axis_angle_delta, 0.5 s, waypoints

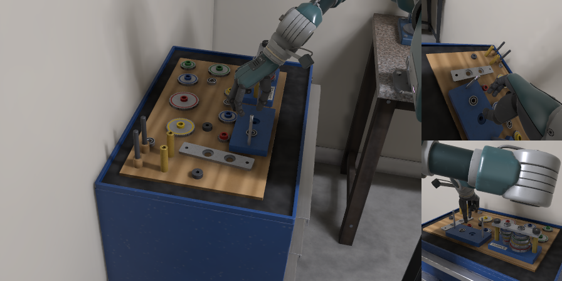R 433 -110 93, 0 -1 -100, 86 51 0, 35, tips 15 22 124, 24 72 125, 6 72 125, -10 40 66, -21 39 60. Base. Camera 334 950 831, 14 -77 -62, -98 -21 3

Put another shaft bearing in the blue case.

position: 9.2 -14.5 -1.8; rotation: 0.03 0.03 1.00 13.8; thumb: 0.0 0.0 0.0; index: 0.0 0.0 0.0; middle: 0.0 0.0 0.0; little: 0.0 0.0 0.0
base: 0.0 0.0 0.0
